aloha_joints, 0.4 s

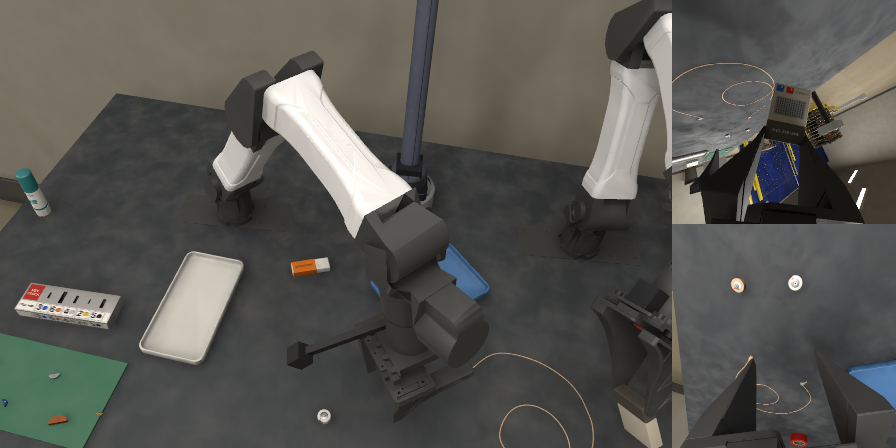R joints 44 33 72 65 86 -75, 403 -16 72, 6 16 -99, -87 -48 -13, 75. L joints -6 -19 133 24 58 -70, 396 280 121, 62 -47 -63, 79 38 49, 45. Camera 736 -37 757, -66 -8 -75, -12 99 0
[-0.107, -0.325, 2.315, 0.423, 1.007, -1.215, 0.60, 0.761, 0.580, 1.263, 1.143, 1.501, -1.311, 1.00]

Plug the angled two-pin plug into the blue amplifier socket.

[-0.187, -0.214, 2.202, 0.448, 0.961, -0.494, 0.47, 0.885, 0.741, 1.055, 1.242, 1.498, -1.357, 1.00]
